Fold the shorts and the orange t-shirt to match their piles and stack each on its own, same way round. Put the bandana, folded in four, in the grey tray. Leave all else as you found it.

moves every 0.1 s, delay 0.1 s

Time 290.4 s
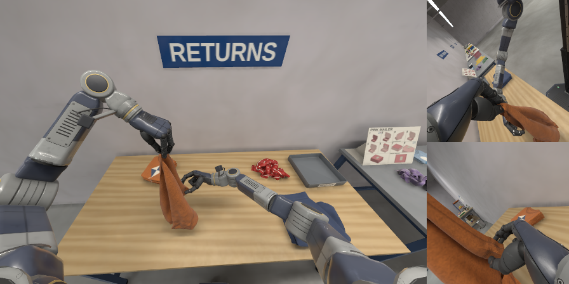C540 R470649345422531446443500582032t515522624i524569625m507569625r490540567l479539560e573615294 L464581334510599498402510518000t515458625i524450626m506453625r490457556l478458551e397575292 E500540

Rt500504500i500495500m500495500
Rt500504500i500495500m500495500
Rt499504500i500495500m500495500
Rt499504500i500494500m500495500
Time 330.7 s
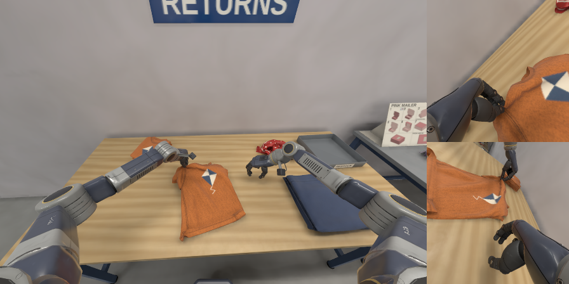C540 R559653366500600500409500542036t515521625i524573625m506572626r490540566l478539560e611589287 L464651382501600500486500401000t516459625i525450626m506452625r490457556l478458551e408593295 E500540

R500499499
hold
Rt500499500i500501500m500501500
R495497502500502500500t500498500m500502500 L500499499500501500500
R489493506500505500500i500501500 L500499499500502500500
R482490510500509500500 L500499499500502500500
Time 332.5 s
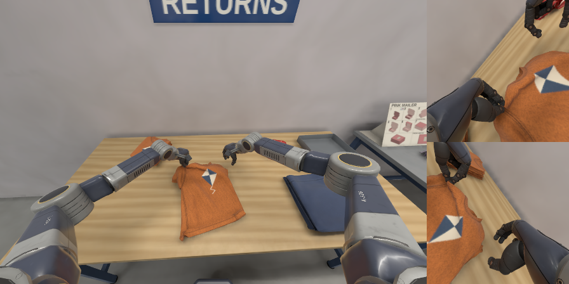C540 R525647387501600500451501587039t515520625i524574625m506574626r490540566l478539560e589575309 L464651381500600500467500406000t516459625i525450625m506452625r490457556l478458551e407592295 E500540

R475511511500515500500 L500499499500506500500
R479510510500512500500 L500499499500505500500e500497501
R484509507501509500500 L500499498500503500500e500497501
R492505503501506500500 L500499498500502500500e501499501
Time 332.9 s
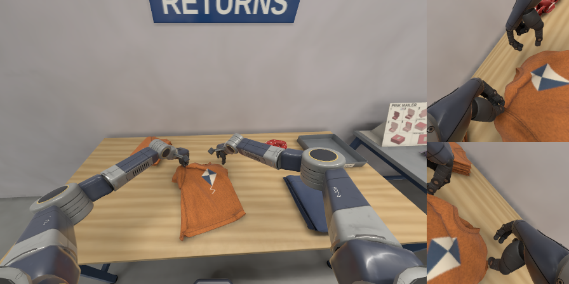C540 R514652392501600499470501595039t515520625i524574625m506574626r490540566l478539560e575576314 L464651382500600500459500409000t516459625i525450625m506452625r490457556l478458551e407592295 E500540

R498501500 Le501500501
hold
hold
L501499499
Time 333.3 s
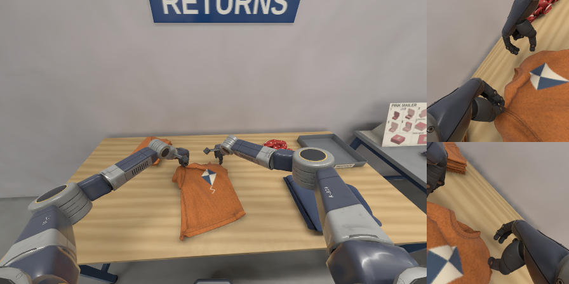C540 R512653394501600500475500597039t515520625i524574625m506574626r490540566l478539560e571577315 L464651381500600500457500410000t516459625i525450625m506452625r490457556l478458551e406591295 E500540

hold
hold
R501499498 L501499499
hold
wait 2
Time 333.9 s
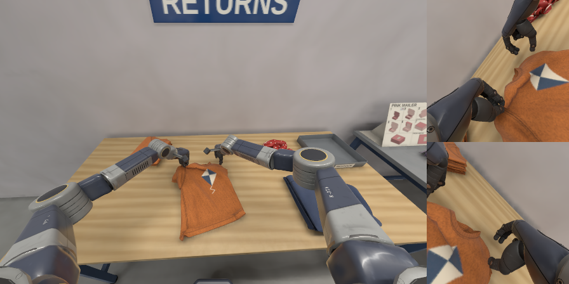C540 R512653393501600500475500597039t515520625i524574625m506574626r490540566l478539560e572577314 L464651381500600500457500410000t516459625i525450625m506452625r490457556l478458551e406591295 E500540

hold
R501503498
R502507498500501500500
R502512499
R502515499500501500500e492507500
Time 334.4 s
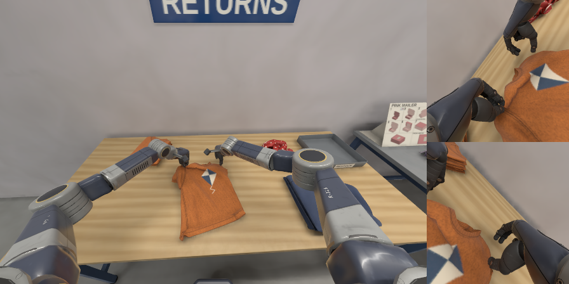C540 R512655394501600500476500597039t515520625i524574625m506574626r490540566l478539560e571578314 L464651381500600500457500410000t516459625i525450625m506452625r490457556l478458551e407591295 E500540

R502516499500502500500
R502515499
R502513498
R502509499501501501500
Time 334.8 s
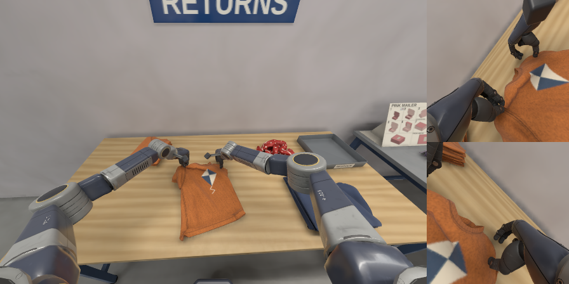C540 R513663394501600500477501597039t515520625i524574625m506574626r490540566l478539560e569581314 L464651381500600500457500410000t516459625i525450625m506452625r490457556l478458551e407591295 E500540

R501504499
hold
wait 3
R501500498
hold
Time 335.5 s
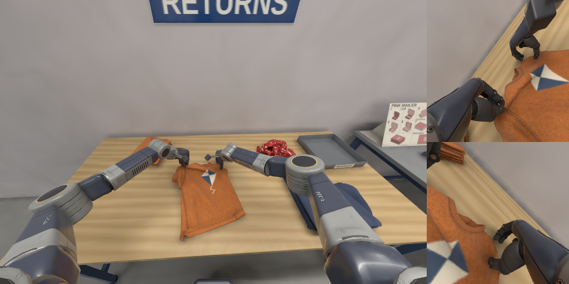C540 R513665394500600500478500598039t515520625i524574625m506574626r490540566l478539560e568583314 L464651381500600500457500410000t516459625i525450625m506452625r490457556l478458551e407591295 E500540

R501501498
hold
R500500499
hold
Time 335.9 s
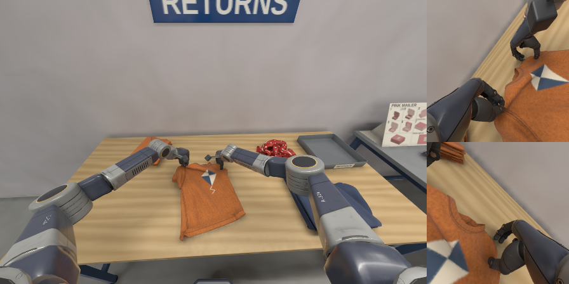C540 R513665394500600500478500598039t515520625i524574625m506574626r490540566l478539560e568583314 L464651381500600500457500410000t516459625i525450625m506452625r490457556l478458551e407591295 E500540

R500500498
R500501498
hold
hold
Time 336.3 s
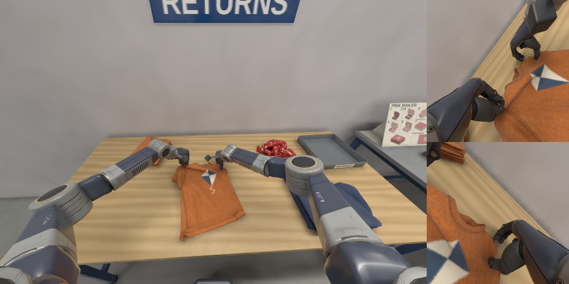C540 R513666394500600500478500598039t515520625i524574625m506574626r490540566l478539560e568583314 L464651381500600500457500410000t516459625i525450625m506452625r490457556l478458551e407591295 E500540

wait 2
R501500498
hold
R501501499
hold
R500501498t499500499
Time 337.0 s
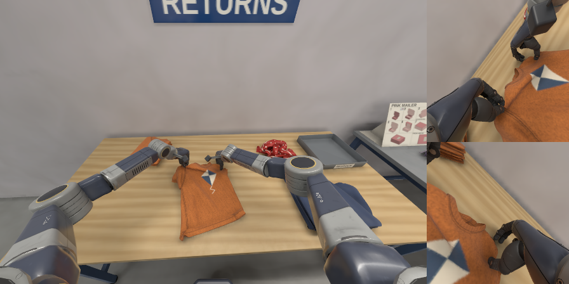C540 R513666394500600500478500598039t515520625i524574625m506574626r490540566l478539560e568584313 L464651381500600500457500410000t516459625i525450625m506452625r490457556l478458551e407591295 E500540

hold
hold
Rt500499500
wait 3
Rt500500501
R501500499
hold
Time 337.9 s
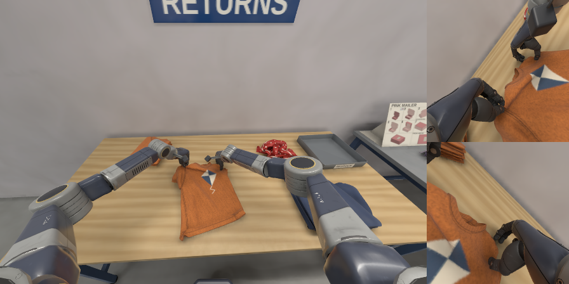C540 R513667394500600500478500598040t515520624i524574625m506574626r490540566l478539560e568584313 L464651381500600500457500410000t516459625i525450625m506452625r490457556l478458551e407591295 E500540

R500501498
hold
hold
R501501498
hold
Rt501499500
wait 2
Rt500505500i500495500m500494500
hold
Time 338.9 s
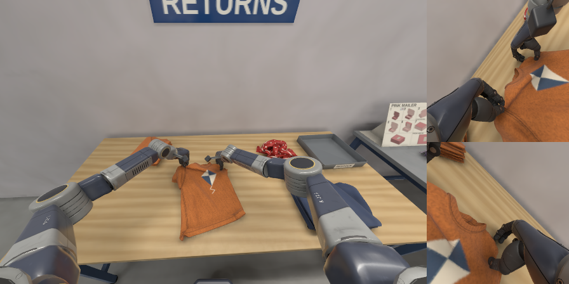C540 R513667394500600500478500598039t515520624i524574625m506574626r490540566l478539560e568584313 L464651382500600500457500410000t516459625i525450625m506452625r490457556l478458551e407591295 E500540

Rt500505500i500495500m500494500
Rt500505500i500495500m500494500
Rt500505500i500495500m500494500
Rt500505500i500495500m500494500
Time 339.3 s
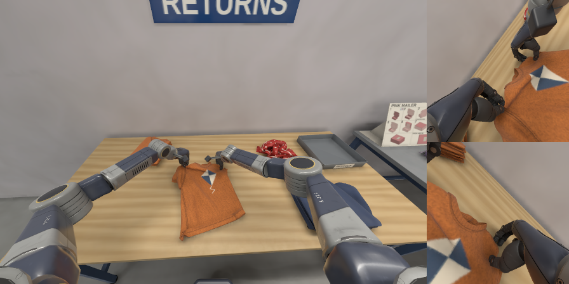C540 R513667394500600500478500598026t515524625i524567625m506565626r490540566l478539560e568584314 L464651382500600500457500410000t516459625i525450625m506452625r490457556l478458551e407591295 E500540

Rt500506500i500495500m500494500
Rt500506499i500495500m500494499
Rt500506499i500495500m500494499
Rt500506500i500495500m500494500
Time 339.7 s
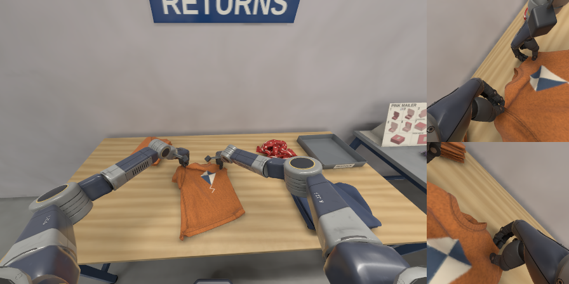C540 R513667394500600500478500598014t515530625i524560625m506557625r490540566l478539560e568584314 L464651382500600500457500410000t516459625i525450625m506452625r490457556l478458551e407591295 E500540

R501501499i500495500
Rt500505500i500495500m500495500
Rt500507500i500494500m500494500
Rt500507500i500494500
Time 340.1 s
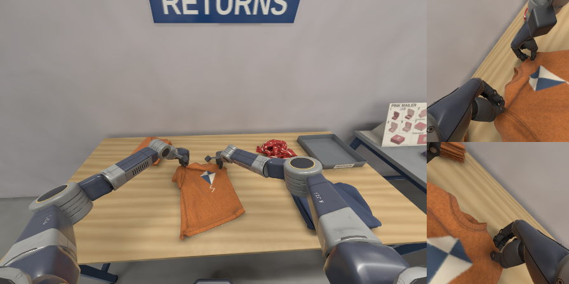C540 R513667394500600500478500598004t515534625i524554626m506551626r490540566l478539560e568584314 L464651382500600500457500410000t516459625i525450625m506452625r490457556l478458551e407591295 E500540

Rt500508499i499493498m500496499
Rt501512496m500494497l500500499
Rt503528489i496488495m498486492r500501498l501501498
Rt505541479i494482492m497480487r500500497l501500497
Rt506545475i493480490m496478485r500500497l501500497
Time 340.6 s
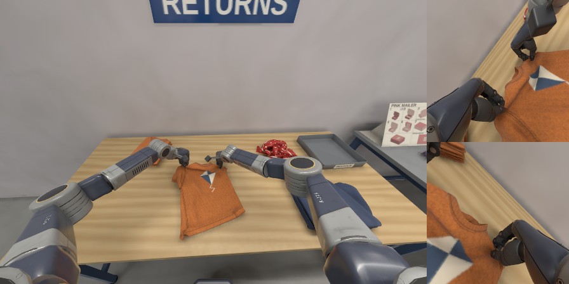C540 R513667394500600500478500598000t515536625i524550625m507550626r490540565l479539559e568584314 L464651382500600500457500410000t516459625i525450625m506452625r490457556l478458551e407591295 E500540

Rr500500497
Rr500500497l501500498
Ri493481490r500500497l500500498
Rr500500497l500500498
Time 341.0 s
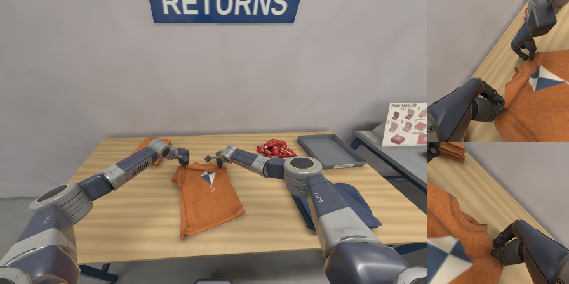C540 R513667394500600500478500598000t515537625i524548625m506549626r490540561l479539556e568584314 L464651382500600500457500410000t516459625i525450625m506452625r490457556l478458551e407591295 E500540

Rr500501497l500500498
Rl500501498
hold
Rr499501499l500501499
Rl500501499
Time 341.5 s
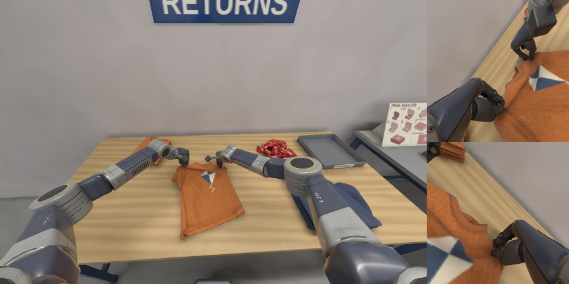C540 R513667394500600500478500598000t515537625i524548625m506550626r490541557l478541552e568584314 L464651382500600500457500410000t516459625i525450625m506452625r490457556l478458551e407591295 E500540

Rr500501499
Rr500501499l500501499
Rr500501499
Rr500501499
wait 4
R501494496 L501495498501500500500
R501486493501499500500 L502489496
R501476490502498500500 L502483494502501499500
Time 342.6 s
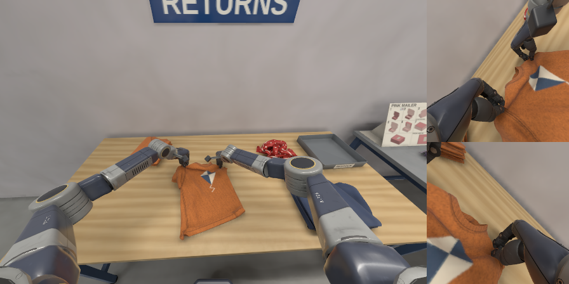C540 R513666393500600500478500598000t515537625i524548625m506550626r490543556l478542551e568584313 L464650381500600500457500410000t516459625i525450625m506452625r490457556l478458551e406591295 E500540

R502468487502498500500 L502479493503501499500
R503465486502498501500e521479499 L502476492503501499500
R503466487502498501500e518479499 L504476492502502499500
R503467489503497501500e518481497 L503476493502501498500
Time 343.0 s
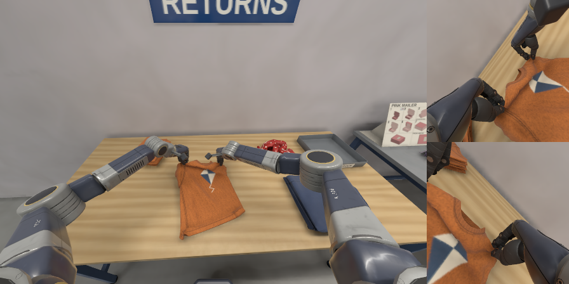C540 R514654389499600504475496597000t515537625i524548625m506550626r490543556l478542551e578576313 L465642379501600504456504410000t516459625i525450625m506452625r490457556l478458551e403590293 E500540

R502467489e515483497 L503476494502501498500
R502466489502498501500e513482497 L503474494502501499500
R503467489502497500500 L504474494502501499500
R504466490502497501500 L504473494503501499500
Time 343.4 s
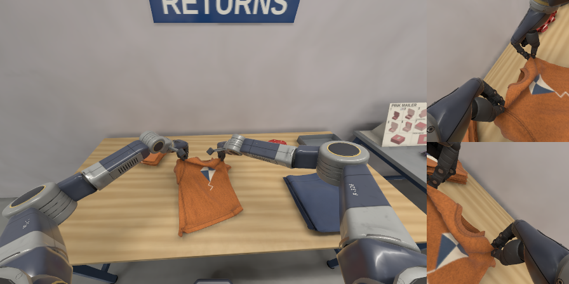C540 R515639385498600507472492596000t515537625i524548625m506550626r490543556l478542551e585568311 L466631377503600507455508411000t516459625i525450625m506452625r490457556l478458551e400586291 E500540

R504466490503498501500 L504472494503501499500e495489500
R504465490503498501500e512481493 L504471494502500499500e496488501
R505465490503498501500e512480493 L504471494502500498500e496487501
R506465490503498501500e512483492 L504470495503501498500
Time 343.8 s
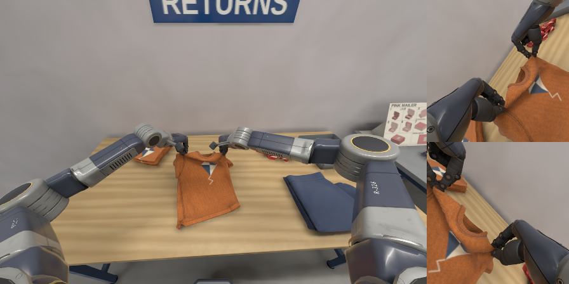C540 R516625381497599512469488594000t515537625i524548625m506550626r490543556l478542551e592560309 L468619375505599511454512412000t516459625i525450625m506452625r490457556l478458551e398582291 E500540

R505466490502498501500e512484491 L504469495503501499500
R506465491502497501500e512484490 L505469494503500499500
R507465491503497501500e510483490 L505469494503500498500
R507466492503498501500e511484489 L505468495502500498500
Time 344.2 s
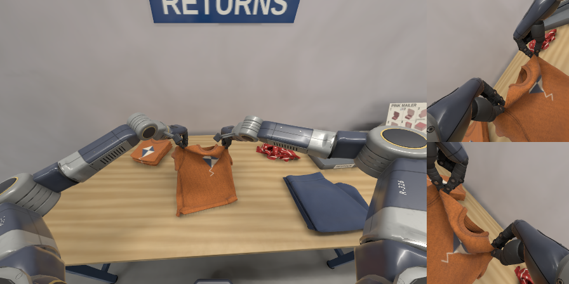C540 R518609377495599516466483593000t515538625i524548625m506550626r490543556l478542551e598552304 L470606373507599515454517413000t516459625i525450625m506452625r490457556l478458551e396576291 E500540

R506466492502498502500e510485489 L506469495502501499500
R507466493503498502500 L506469496503501499500
R507467494503498501500e509496491 L506469497503500498500
R507468495503498501500e509503493 L506470497503500498500
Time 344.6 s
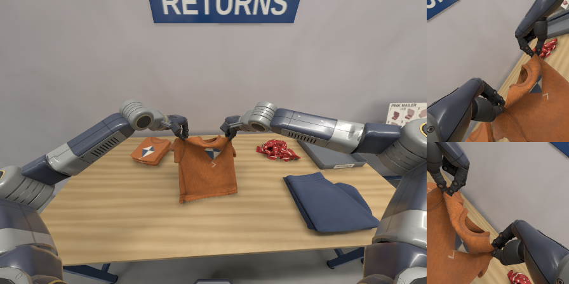C540 R521595375492598520463478590000t515538625i524548625m506550626r490543556l478542551e603545299 L472593372510598519454521414000t516459625i525450625m506452625r490457556l478458551e396570292 E500540

R507468497503498501500e508503494 L506471497503501498500
R508469500503498501500e506508497 L506471500504501498500
R508470502504498502500e505509498 L506472503504500498500
R508471506504499502500 L507473508504500498500
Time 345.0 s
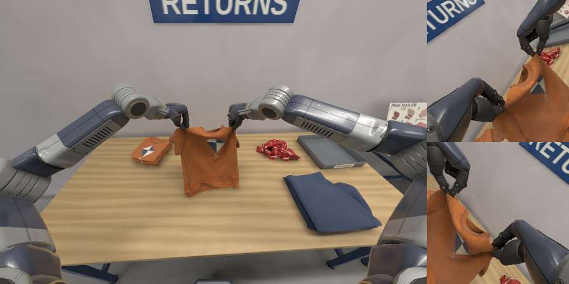C540 R524581374490596524461474588000t515538625i524548625m506550626r490543556l478542551e606546296 L475580372513596524454527415000t516459625i525450625m506452625r490457556l478458551e396565294 E500540

R509471511505499502500 L507473513505500498500
R509472516505499502500 L507473518505500497500
R509473519505499503500 L508473522505500497500
R509473521505499503500e495498504 L509474525505500497500
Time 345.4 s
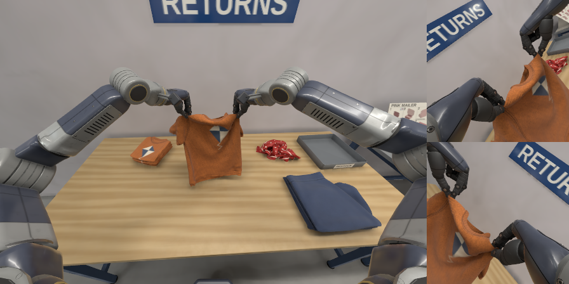C540 R528568379486594531460466585000t515538625i524548625m506550626r490543556l478542551e607547295 L478568378516594530455534417000t516459625i525451625m506452625r490457556l478458551e400561298 E500540

R509474522505499502500 L508475525505500498500
R507478519504499501500 L506480521504500498500e514490510
R505485513503499501500 L505485514504500498500
R502492506502500501500 L502492506
